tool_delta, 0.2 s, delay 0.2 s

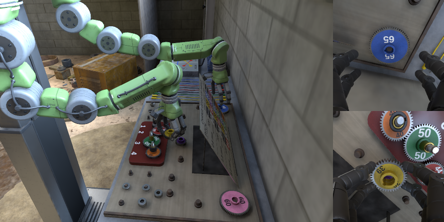R -3 557 732, 0 100 0, -71 0 71, 39, tips 19 -27 146, 18 28 146, -18 28 146, -18 -27 146. L 254 557 1022, 14 99 2, -14 0 99, 99, tips 19 58 147, 18 -57 147, -18 -57 147, -18 57 147. Base. Camera 656, -2 53 85, 100 4 0

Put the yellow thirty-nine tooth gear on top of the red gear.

R487545488500500413485t498527489i502460481m502460482r502540482 L500500500500500500501t500500500i500500500m500500500r500500500
